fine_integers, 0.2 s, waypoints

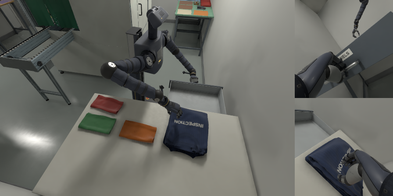R 377 -420 952, 8 2 -100, 96 26 9, 36, tips 15 22 124, 21 72 125, 4 72 125, -12 72 122, -28 75 109. L 444 171 718, 21 -80 -56, -13 54 -83, 0, tips 16 -38 124, 21 -50 124, 4 -49 125, -12 -54 121, -28 -54 109. Base. Camera 431 -1014 1767, -26 61 -75, 92 38 -1
37654,-42015,95238,18746,24540,1078,3556,1489,2177,12441,2106,7226,12509,437,7239,12526,-1228,7201,12169,-2757,7453,10940,44376,17107,71817,-3204,26509,-14106,0,1570,-3847,12369,2117,-5043,12400,358,-4851,12501,-1166,-5418,12110,-2768,-5423,10906,0,0,0

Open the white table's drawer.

37667,-42000,95224,18745,24540,1075,3532,1475,2104,12440,2073,7249,12499,440,7224,12521,-1262,7143,12211,-2750,7394,10934,44506,17649,72006,-3403,26553,-14114,12,1844,-6745,10970,2042,-4285,12078,415,-4425,12263,-1108,-4806,11807,-2666,-4920,10733,3,1,0
